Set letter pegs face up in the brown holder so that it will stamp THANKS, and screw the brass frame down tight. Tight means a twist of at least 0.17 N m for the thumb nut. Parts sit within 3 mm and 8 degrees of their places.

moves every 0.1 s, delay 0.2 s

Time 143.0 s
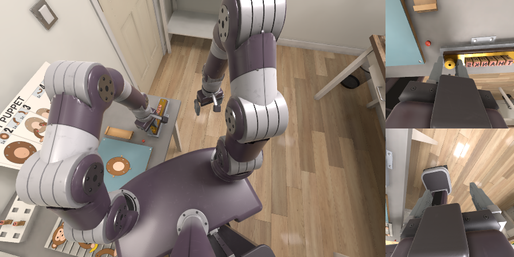C565 R517663350500600499591500541094e523543320 L450680332501600498545501589033e448561300

L500499498500445501500
L500500498500445501500
L500500499499445501500
L500499499499445501500
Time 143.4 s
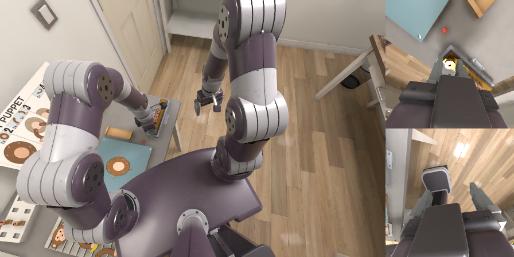C565 R517663350500600499591500541094e523543320 L450681332502600498465502594033e448561300

L499499500499449501500
L499499499500468501500
L500500499500488501500
hold
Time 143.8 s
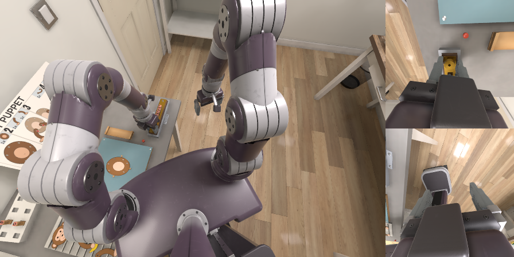C565 R517663350500600499591500541094e523543320 L450681333502600498408503540033e448561301

L500499499500500500467
hold
hold
hold
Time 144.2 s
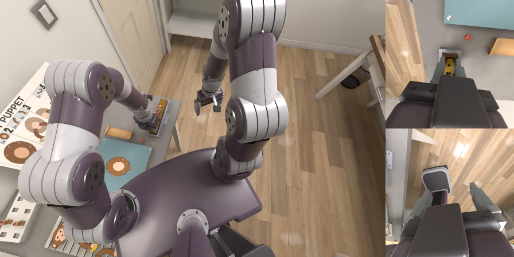C565 R517663350500600499591500541094e523543320 L450681333501600498404502530024e448561301

L500499499500504500500
L500499499501523499500
L500499499501544499500
L500499499501553499500
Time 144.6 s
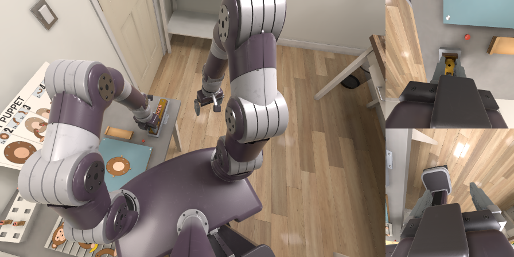C565 R517663350500600499591500541094e523543320 L450681333501600498407502536023e448561301

L500499498501555499500
L500499498501555499500
L500499498500555499500
L500499498500555499500
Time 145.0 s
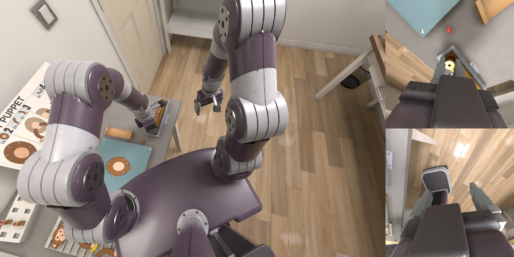C565 R517663350500600499591500541094e523543320 L450681332501600499459501591023e448561301

L500499498500555499500
L500499498500555498500
L500499498501555498500
L499499498501555499500
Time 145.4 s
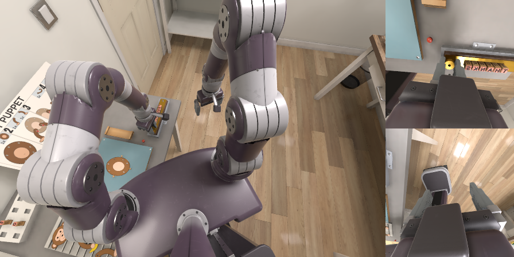C565 R517663350500600499591500541094e523542320 L450681332501600498529501596023e448561300

L499499498501555499500
L499499498501555499500
L499499498501555499500
L499499498501555499500
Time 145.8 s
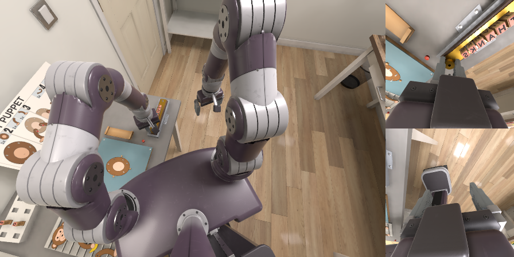C565 R517663350500600499591500541094e523542320 L450681332501600498594499534023e448561300

L499500498500555499500
L499500498500555499500
L499500498501555499500
L499500498501555499500
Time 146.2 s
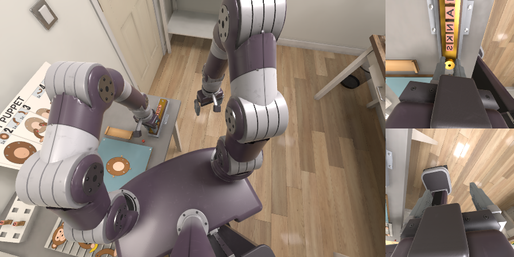C565 R517663350500600499591500541094e523543320 L450681333501600498589498454023e448562300

L499500498501555499500
L500500498501555499500
L500500498500555500500
L500500498500556500500
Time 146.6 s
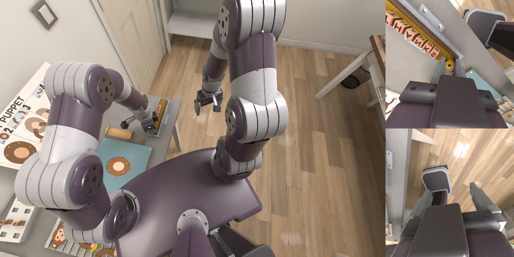C565 R517663350500600499591500541094e523543320 L450681333501600499527499404023e448562300

L499500498500555499500
L499500498500555499500
L499500498500555499500
L499500498501555499500
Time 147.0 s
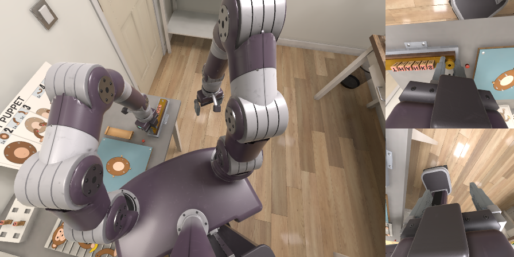C565 R517663350500600499591500541094e523543320 L450681333501600499457500410023e448562300

L499500499501551499500
L499500499500533499500
hold
hold
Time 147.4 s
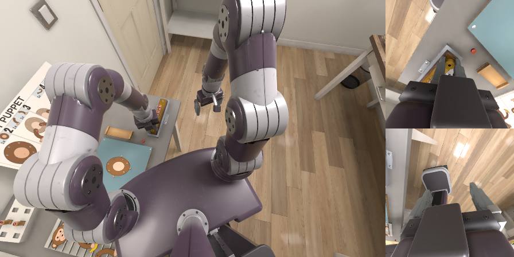C565 R517663350500600499591500541094e523543320 L450681333501600499403501474023e448562300

L500500499500500500500
L500500499500496500510
L500500499500477500500
L500500499499456500500
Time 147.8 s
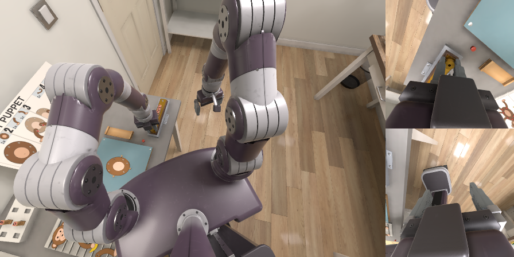C565 R517663350500600499591500541094e523543320 L450681333501600499402501478023e448562300

L500499499499447501500
L500498499499445501500
L500499499499445501500
L499499499499445501500
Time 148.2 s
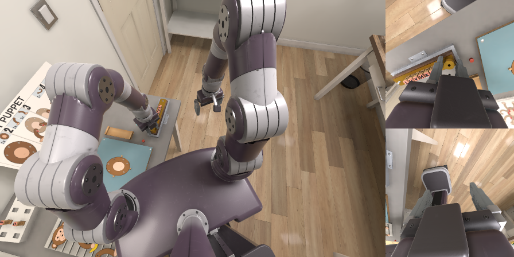C565 R517663350500600499591500541094e523543320 L450681332502600499434500425033e448562300

L499499499499445501500
L500499499499445501500
L500499499499445501500
L500499499499445501500
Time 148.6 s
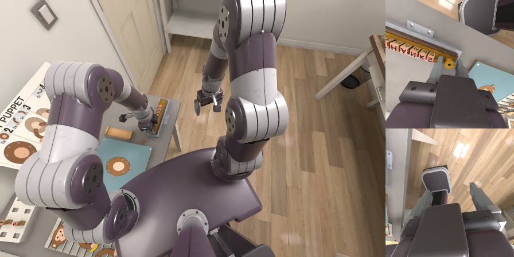C565 R517663350500600499591500541094e523543320 L450681333502600498500498400033e448562300

L500499499499445501500
L500499499499445501500
L500499499499445501500
L500499499499445501500
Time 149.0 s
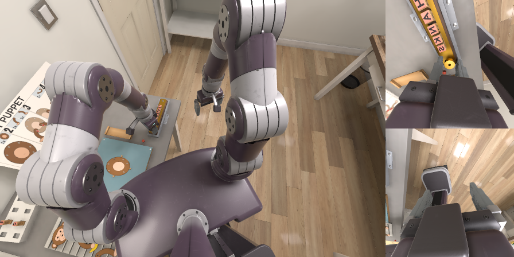C565 R517663350500600499591500541094e523543320 L450681333502600498580498440033e448562300

L500499498500445501500
L500500498500445501500
L500500499499445500500
L500499499499445500500
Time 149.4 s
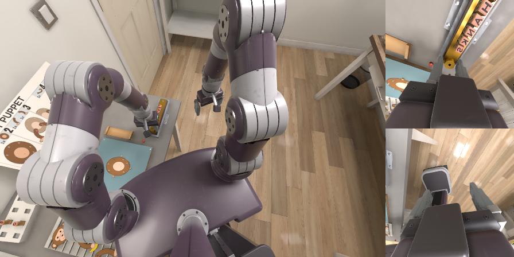C565 R517663350500600499591500541094e523543320 L450681332501600499598499518033e448561300

L499499499499445501500
L500499499499445501500
L500499499499445501500
L500499499500445501500
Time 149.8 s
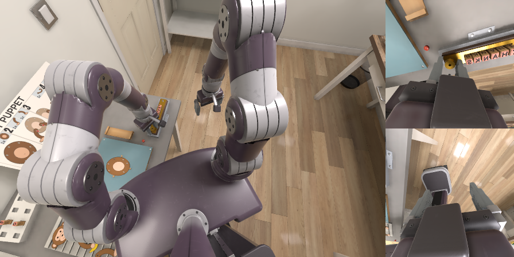C565 R517663350500600499591500541094e523543320 L450681332502600498554500584033e448561301

L500499499500445501500
L500499499499445501500
L499499499499445500500
L499499499500445501500
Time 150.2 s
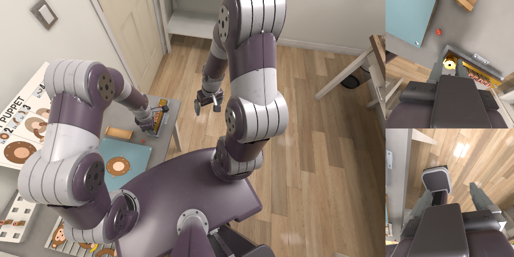C565 R517663350500600499591500541094e523543320 L450681333501600499475502597033e448561301

L500499499499445501500
L500499499499449501500
L500499499500468501500
L500499499500488500500
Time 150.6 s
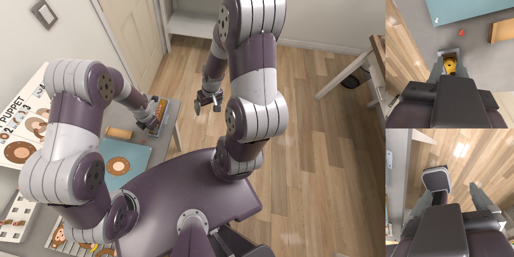C565 R517663350500600499591500541094e523543320 L450681333502600499417502556033e448561301

hold
L500500499500501500467
hold
hold
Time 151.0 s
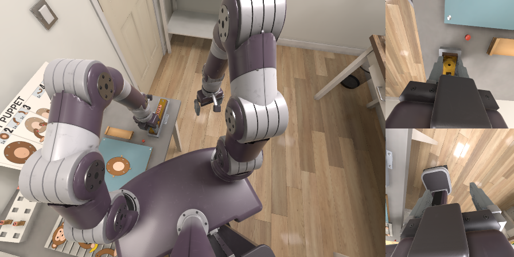C565 R517663350500600499591500541094e523543320 L450681333502600498404502529033e448561301

L499499499
L499499499501503500500
L500499499501522500500
L500499499501544499500
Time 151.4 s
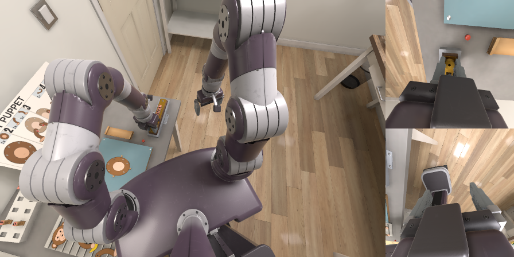C565 R517663350500600499591500541094e523543320 L450681333502600498405502530023e448561301

L500499499501553499500
L500499499501554499500
L500499499501555499500
L500499499501555499500
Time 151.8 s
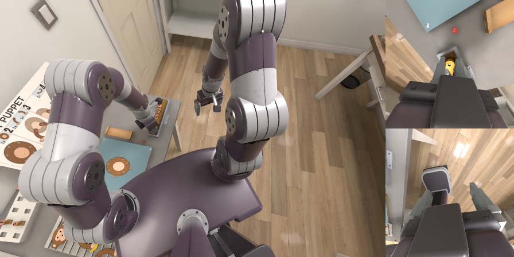C565 R517663350500600499591500541094e523543320 L450681333501600499441502581023e448561301

L500499498501555499500
L500499498501555498500
L500499498501555498500
L500499498501555499500
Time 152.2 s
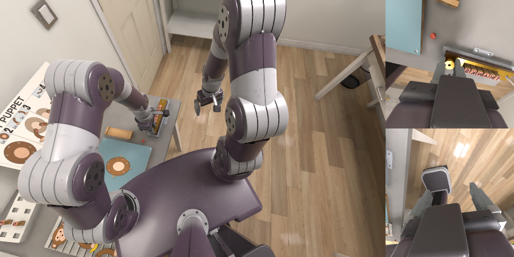C565 R517663350500600499591500541094e523543320 L450681332501600499519501598023e448561301

L500499498501555499500
L500499498501555499500
L499499498501555499500
L499499498501555499500
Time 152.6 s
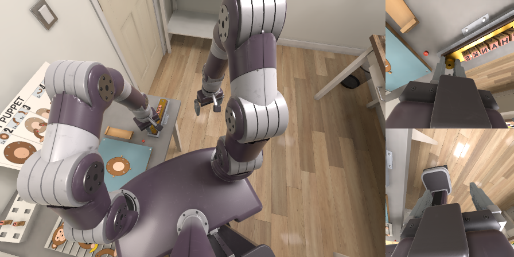C565 R517663350500600499591500541094e523542320 L450681332502600498579500561023e448561300

L499499498501555499500
L500500498501556499500
L500500498501555499500
L499500498501555499500
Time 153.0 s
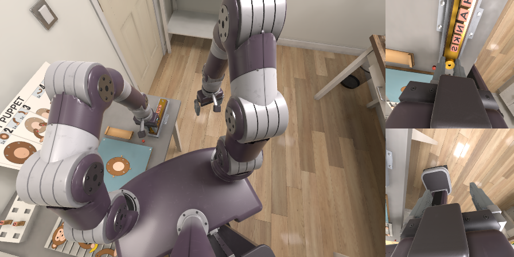C565 R517663350500600499591500541094e523542320 L450681333502600498596498474023e448561300

L499500498501555499500
L499500498501555499500
L499500498501555499500
L500500498501555499500
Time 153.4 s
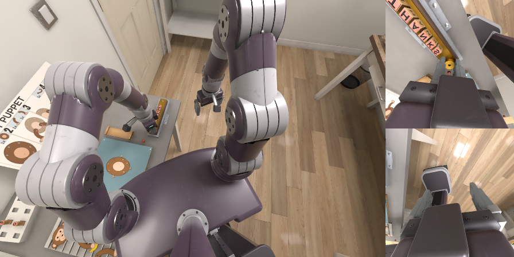C565 R517663350500600499591500541094e523543320 L450681333502600499546498411023e448562300

L500500498500555499500
L500500498500555500500
L499500498501555499500
L499500498501555499500
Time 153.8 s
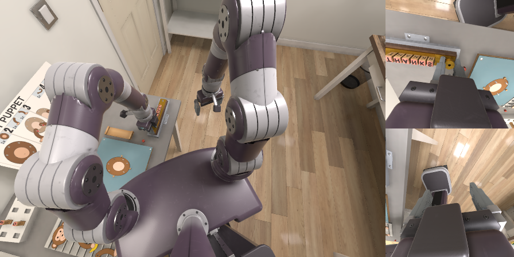C565 R517663350500600499591500541094e523543320 L450681333502600499477499403023e448562300

L499500499501555499500
L499500499501551499500
L500500499500532499500
L500500499500512500500
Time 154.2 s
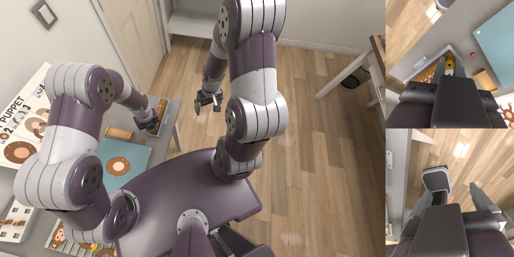C565 R517663350500600499591500541094e523543320 L450681333502600499408501460023e448562300

hold
hold
L500500499500477500510
L500500499500454500500
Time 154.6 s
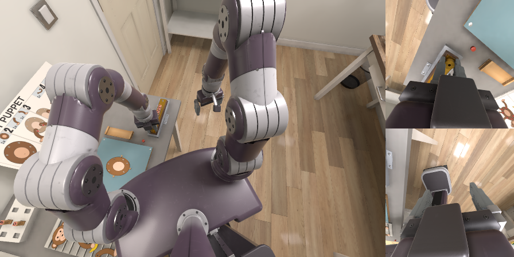C565 R516663350500600499591500541094e523543320 L450681333501600499402501478023e448562300

L499500499500445500500
L499499499499445501500
L500498499499445501500
L500499499499445501500
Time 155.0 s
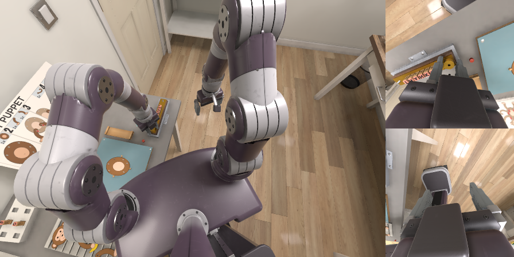C565 R517663350500600499591500541094e523543320 L450681333502600499427501431033e448562300

L500499499500444501500
L500499499500445501500
L500499499499445501500
L500500499499445501500
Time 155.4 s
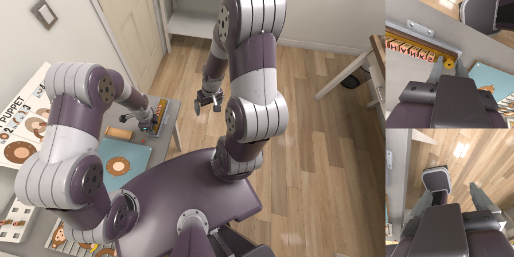C565 R517663350500600499591500541094e523543320 L450681333501600499511499401033e448562300

L500500499499445501500
L500499499500445500500
L500499499500445501500
L499499498499445501500
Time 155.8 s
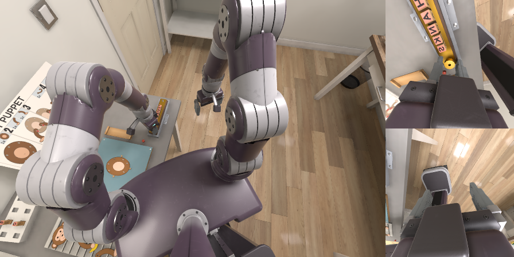C565 R517663350500600499591500541094e523543320 L450681333501600499574499433033e448562300

L500499498499445500500
L500499499500445500500
L500499499500445501500
L500499499499445501500
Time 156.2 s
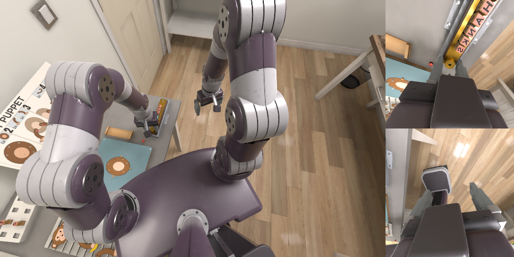C565 R517663350500600499591500541094e523543320 L450681332501600499598499519033e448562300

L500499499499445501500
L499500499499445501500
L500500499500445501500
L500499499500445501500
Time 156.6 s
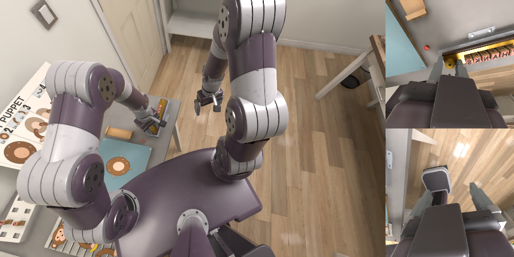C565 R517663350500600499591500541094e523543320 L450681332501600498553501585033e448562301

L500499499500445500500
L500499499500445500500
L500500499499445501500
L500500499499445501500
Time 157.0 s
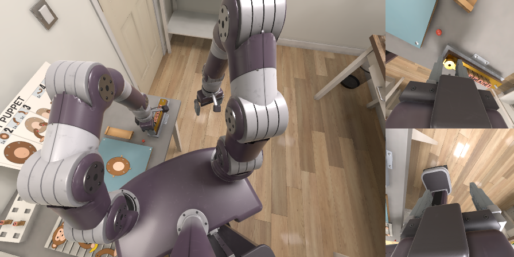C565 R517663350500600499591500541094e523543320 L450681333502600499474502597033e448562301

L500499499500445501500
L499499499500449501500
L499499499500468501500
L500499499500488500500
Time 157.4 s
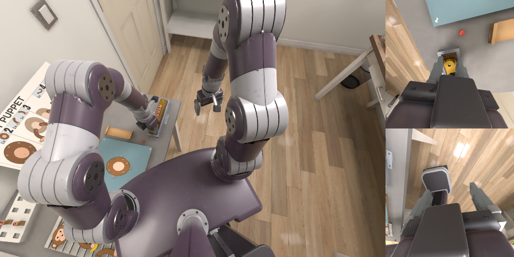C565 R517663350500600499591500541094e523543320 L450681332502600499412502547033e448561301

hold
L500499499500500500492
hold
L500499499500501500492
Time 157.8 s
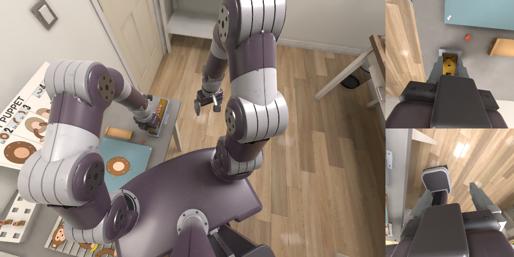C565 R517663350500600499591500541094e523543320 L450681333502600499404502529033e448561301

hold
L500499499500504500500
L500499499500523500500
L500499499501543499492
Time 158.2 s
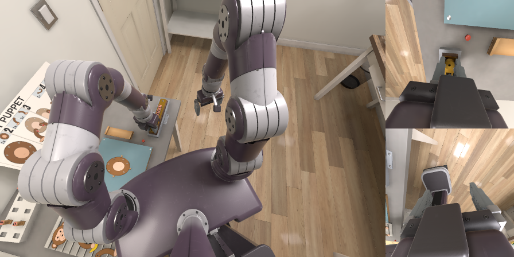C565 R517663350500600499591500541094e523543320 L450681333502600499405502530024e448561301

L500500499501553499500
L500500499501555499500
L500500498501555499500
L500500498500555499500
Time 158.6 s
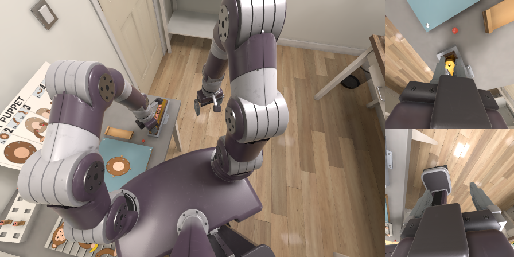C565 R517663350500600499591500541094e523543320 L450681333501600499441502581024e448561301

L500500498500555499500
L500500498500556499500
L500500498500555499500
L499500498501555499500
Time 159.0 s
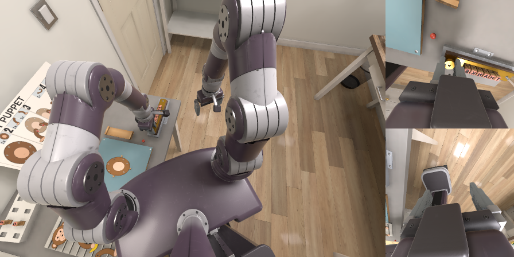C565 R517663350500600499591500541094e523543320 L450681333501600499519501598024e448562301

L499500498501555499500
L499499498500555499500
L499499498500556499500
L499500498500556499500
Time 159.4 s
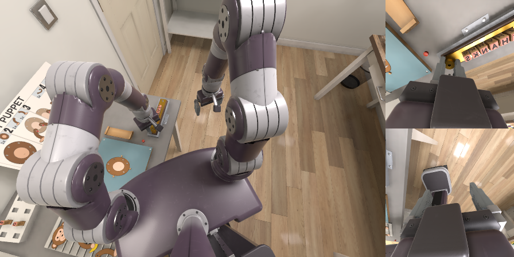C565 R517663350500600499591500541094e523543320 L450681333501600499585500553023e448562300

L499500498501555499500
L499500498501555499500
L499500498501555499500
L499500498500555500500
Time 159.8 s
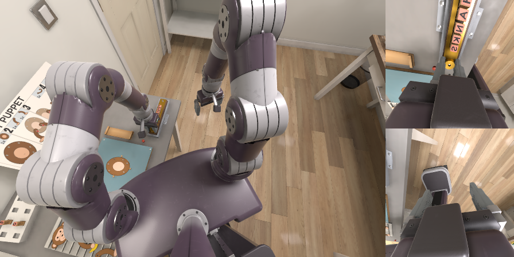C565 R517663350500600499591500541094e523543320 L450681333501600499596499473023e448562300

L499500498500555500500
L499500498501555499500
L499500498501555499500
L499500498500555499500
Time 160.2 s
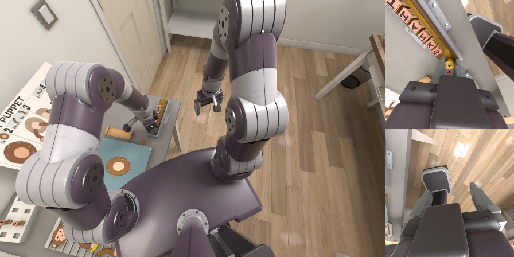C565 R517663350500600499591500541094e523543320 L450681333501600499554499416023e448562300

L499500498500556499500
L499500498501555499500
L499500498501555499500
L499500499501555499500
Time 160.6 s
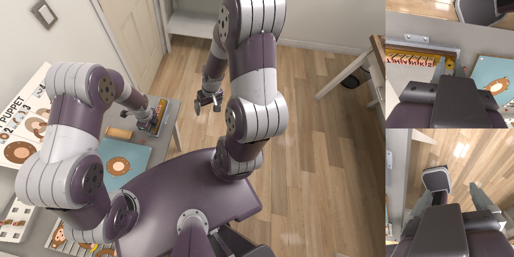C565 R517663350500600499591500541094e523543320 L450681333502600499465499406023e448562300

L499500499501555499500
L499500499501552499500
L499500499501533499500
hold
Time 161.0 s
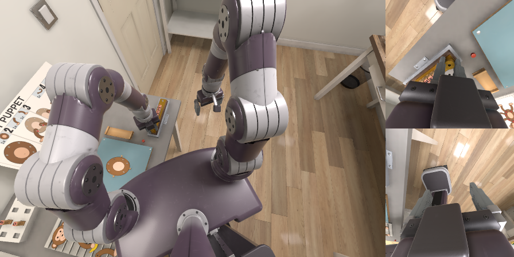C565 R517663350500600499591500541094e523543320 L450681333502600499408501461023e448562300

hold
L500500499500500500500
hold
L500500499500496500510
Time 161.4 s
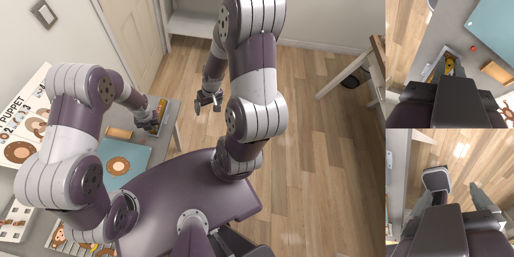C565 R517663350500600499591500541094e523543320 L450681333502600499402502479023e447562300

L500500499500479500500
L500500499500461501500
L500499499499452501500
L500499499499450501500
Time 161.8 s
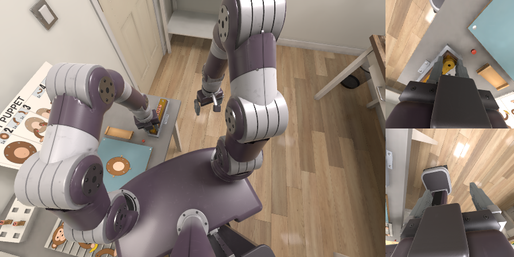C565 R517663350500600499591500541094e523543320 L450682333502600499409501460033e448562300

L499499499499450501500
L500499499499450501500
L500499499500450501500
L500499499500450501500
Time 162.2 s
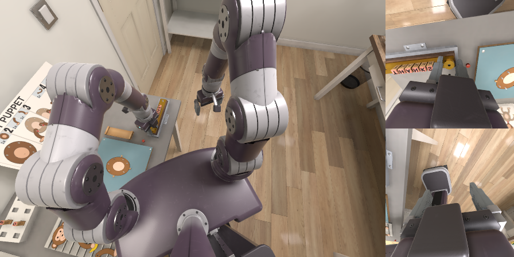C565 R517663350500600499591500541094e523543320 L450682332501600498460499408033e448562300

L500499499499450500500
L500499499499450500500
L500499499499450501500
L500499499499450501500
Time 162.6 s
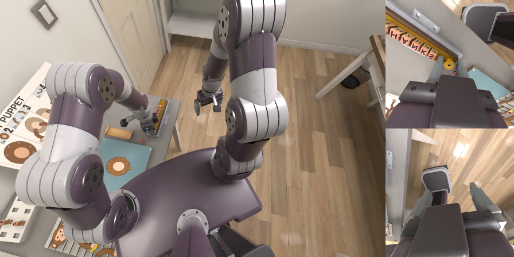C565 R517663350500600499591500541094e523543320 L450681333502600498533498406033e448562300

L500500499499450501500
L499500499499454501500
L499499499500471500500
L500499499500489500500
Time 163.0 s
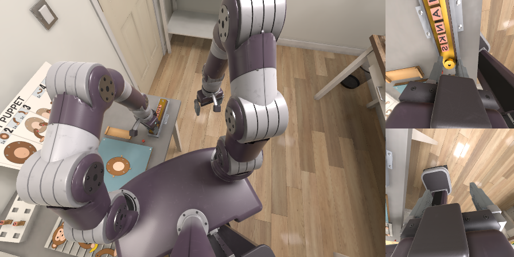C565 R517663350500600499591500541094e523543320 L450681333502600498584498446033e448562301

hold
L500499499500500500492
hold
hold
